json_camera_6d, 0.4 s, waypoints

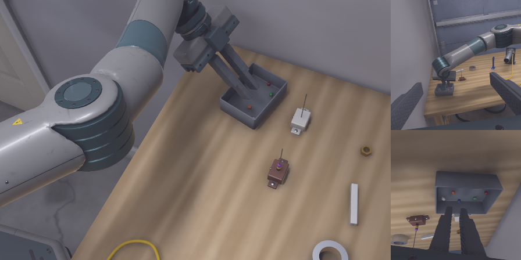R 106 -83 979, 61 62 49, 59 -77 24, 15. L -342 -360 841, 84 52 -13, -52 73 -43, 128. Camera 864, -6 -52 -85
{"right": {"position": [0.106, -0.083, 0.979], "rotation": [-0.529, -0.140, 0.837, 0.590, -0.770, 0.244], "gripper": 0.015}, "left": {"position": [-0.342, -0.360, 0.841], "rotation": [0.131, -0.433, -0.892, -0.521, 0.735, -0.434], "gripper": 0.128}}

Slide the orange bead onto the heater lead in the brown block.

{"right": {"position": [0.105, -0.081, 0.979], "rotation": [-0.579, 0.096, 0.810, 0.479, -0.764, 0.433], "gripper": 0.015}, "left": {"position": [-0.342, -0.360, 0.840], "rotation": [0.131, -0.433, -0.892, -0.522, 0.735, -0.433], "gripper": 0.128}}
